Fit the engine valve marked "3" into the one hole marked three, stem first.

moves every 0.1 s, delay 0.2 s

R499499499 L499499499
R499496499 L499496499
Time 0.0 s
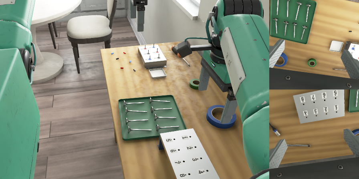C538 R549594358500600500481499598110e533551266 L503583454499600499481500598110e411534471

R499489498e500492502 L499489499e502490499
R499481498e500484501 L499480498e502482499
R499476498e500479502 L498475498e502478499
R499476498e500480502 L498476498e503478499
R499480499e501482502 L499480499e503479500
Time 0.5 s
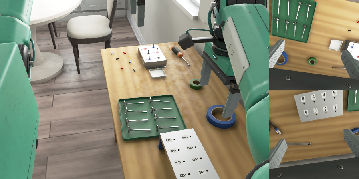C538 R549589358500600500481499598110e533547267 L503578454499600499481500598110e411530471

R499488499e502486501 L500487499e503483501
hold
hold
hold
hold
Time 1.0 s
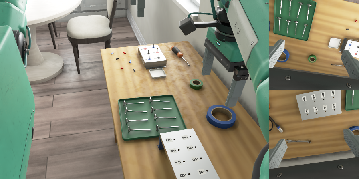C538 R548582358499600500481500598110e533538266 L503571454499600499481500598110e411521471

R499498499
L498499499
L497502502501499500500
L495509507502497500500
L492516513503496500500
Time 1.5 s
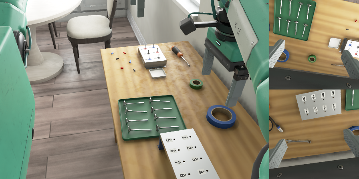C538 R549582358499600500481500598110e533538267 L502571454499600500481500598110e411522471

L488523518504495499500e490513506
L486531521504493499500e487515506
L483538522505493499500e486521508
L482545521505493500500e486525509
L482551517505494499500e487529509
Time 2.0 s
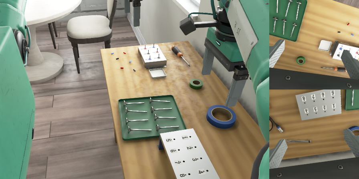C538 R548582358499600500481500598110e533538267 L497584463500600506471495596110e406528474

L483555511506495499500e488534510
L485558503505497498500e490536509
L489560494504499497500e493541509
L494559485503501496500e498543508
L498556475502503495500e501545507
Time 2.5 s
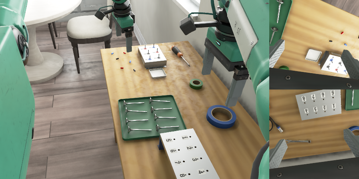C538 R549582358499600500481500598110e533538267 L489614470502599514463488592110e398546479

L502552466501505494500e505548506
L506545458500507492500e509545504
L508538453499508492500e512542503
L509531451498509492500e514538501
L510523451498509491500e515532500
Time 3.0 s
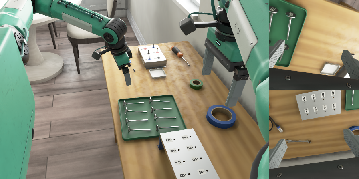C538 R549582358499600500481500598110e533538267 L490645451515598515471490595110e400573482

L508518452498508492500e516527500
L507512457497508493500e516523498
L506508463497507494500e513518499
L503505471498505495500e510511500
L502502480498504496500
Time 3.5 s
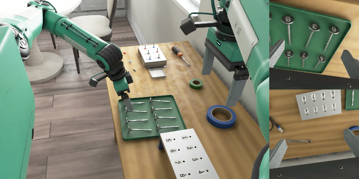C538 R549582358499600500481500598110e533538267 L495654427530595507484498599110e408586482

L500500490
L499500496
hold
hold
hold
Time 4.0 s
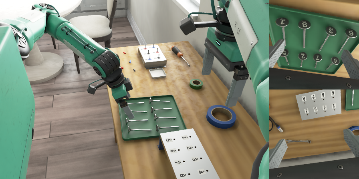C538 R549582358500600500481500598110e533538267 L495655422534594504488500599110e409588482

hold
hold
L499498498
hold
L499498499
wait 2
L495503507501502496460
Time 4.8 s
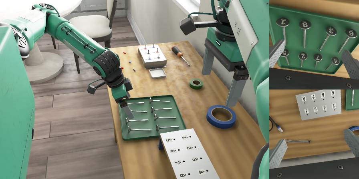C538 R549582358499600500481500598110e533538267 L495655422534594504488500599110e409588482

L492507515501504492460
L490509517501505491460
L491510513501504493460
L494507508501503495470
L497504504
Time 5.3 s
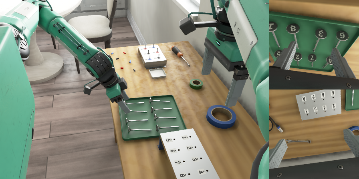C538 R548582358500600500481500598110e533538267 L492658428544590503493500600056e402579482

hold
L499499499500500499500
hold
L499499499
L500500499
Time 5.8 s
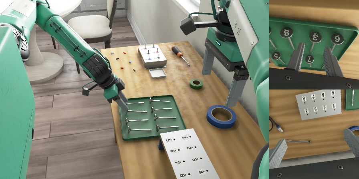C538 R549582358499600500481500598110e533538267 L491660430547588502495500600037e400575482

L500508499
L500515499
L500517499
L499515499
L499511499
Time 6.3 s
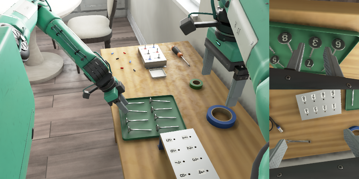C538 R549582358499600500481500598110e533538267 L492664430547588502495500600037e400577482

L499506499
hold
hold
L500499499500500500463
hold
